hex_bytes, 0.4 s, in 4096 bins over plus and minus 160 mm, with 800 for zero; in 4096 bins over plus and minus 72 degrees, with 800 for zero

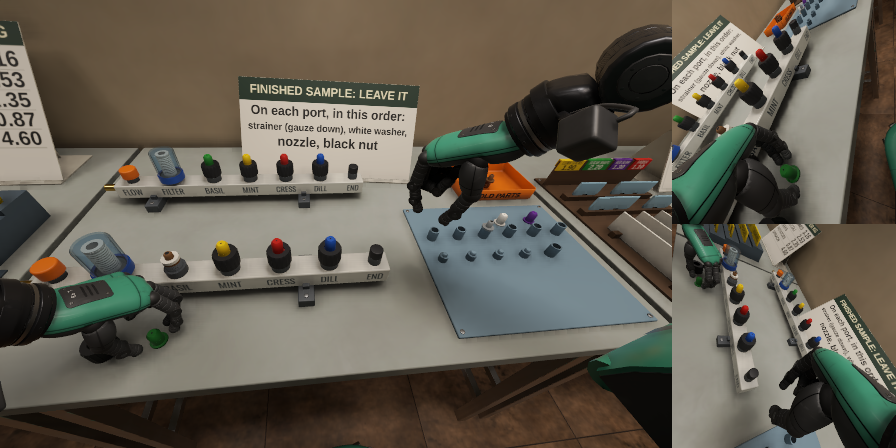R 148 236 281, 0 100 0, -81 0 59, 13, tips 15 27 124, 15 66 126, 7 43 74, -10 40 66, -22 39 59. L -248 393 162, 2 100 0, -63 1 -78, 34, tips 15 -23 124, 24 -72 125, 6 -71 125, -10 -41 63, -21 -40 56. Base. Head -19 36. Camera 408, 3 69 72, 100 -5 0

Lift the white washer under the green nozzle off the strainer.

800800800800800800DC98008008008008008008008008008008008008008008008017FB71C800800800A488008008008008008008007F48008008008007FE807819800800800800800
